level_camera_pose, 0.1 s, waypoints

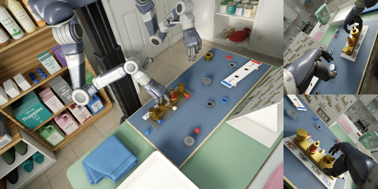R -53 686 592, -1 100 0, 82 0 -57, 54, tips 15 12 124, 24 81 125, 6 81 126, -10 41 61, -21 40 55. L 126 591 788, 0 100 -1, -11 1 99, 38, tips 15 -20 124, 24 -73 125, 6 -74 125, -10 -41 66, -21 -39 59. Base. Camera 780, -16 71 68, 98 22 0
R487671398499600500582500443054t500500500i500500500m500500500r500500500l500500500 L531648447500600499489501599038t500500500i500500500m500500500r500500500l500500500 B500500500

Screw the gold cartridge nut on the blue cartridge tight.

R487672398499600500599501485053t500501500m500499500r500500502l500500502 L532648447500600500489500599039t500501500m500499500l500500501 B500499500
